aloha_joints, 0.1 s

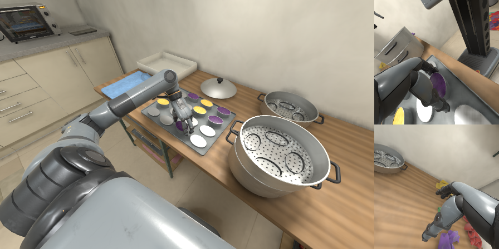R joints 80 138 -63 116 -76 71 -152, 399 -442 309, 1 0 -100, 90 -43 1, 96, tips 17 -13 122, 29 106 123, 6 107 125, -18 107 121. L joints 20 62 -12 112 106 -97 -71, 449 255 34, -1 -2 -100, 37 93 -2, 87, tips 17 6 123, 28 -96 126, 6 -99 125, -13 -40 67. Torso joints 570. Base. Camera 117 38 501, 57 32 -76, 49 -87 0
[0.350, 1.074, -0.214, 1.955, 1.853, -1.693, -1.241, 0.91, 0.017, 0.006, 0.123, 0.028, -0.096, 0.126, 0.006, -0.099, 0.125, -0.013, -0.040, 0.067, 1.404, 2.413, -1.098, 2.022, -1.334, 1.247, -2.650, 1.00, 0.017, -0.013, 0.122, 0.029, 0.106, 0.123, 0.006, 0.107, 0.125, -0.018, 0.107, 0.121, 0.570, 0.000, 0.000, 0.000]

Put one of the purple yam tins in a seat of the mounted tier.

[0.349, 1.075, -0.214, 1.956, 1.851, -1.692, -1.241, 0.89, 0.017, 0.000, 0.123, 0.029, -0.104, 0.124, 0.006, -0.094, 0.125, -0.013, -0.040, 0.067, 1.405, 2.413, -1.098, 2.022, -1.333, 1.247, -2.651, 1.00, 0.017, -0.013, 0.122, 0.029, 0.106, 0.124, 0.006, 0.107, 0.125, -0.018, 0.107, 0.121, 0.570, 0.000, 0.000, 0.000]
